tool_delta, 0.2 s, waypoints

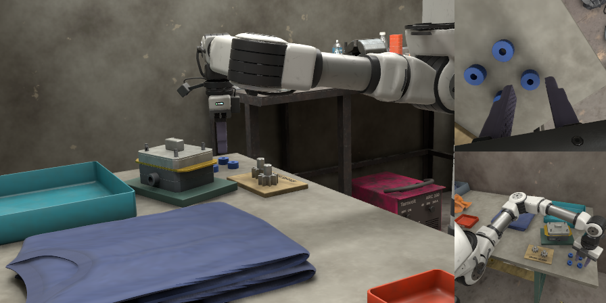R -27 284 1336, 0 100 1, 0 -1 100, 36. Base. Camera 328, -1 22 98, 100 6 0

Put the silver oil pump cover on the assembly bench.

R503493450500500516500 B500500500
